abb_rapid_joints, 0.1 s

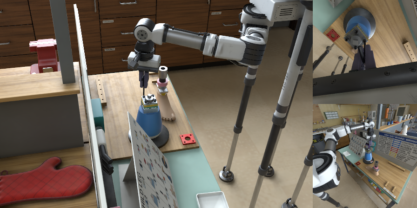R joints -65 106 84 90 -106 -95 -92, 755 171 1067, 1 -1 -100, 91 -41 1, 4. Torso joints 667. Base. Camera 989 1281 1865, -20 -76 -62, -97 23 3
MoveAbsJ [-65.1,105.5,84.4,89.6,-105.8,-95.0,-91.7], vmax, fine, tool0;
g_MoveTo 4.3;
Set_torso [666.9];
Set_base [0.0,0.0,0.0];

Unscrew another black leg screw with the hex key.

MoveAbsJ [-64.7,103.5,82.6,89.3,-104.0,-97.0,-61.5], vmax, fine, tool0;
g_MoveTo 0.3;
Set_base [-0.1,0.1,0.0];
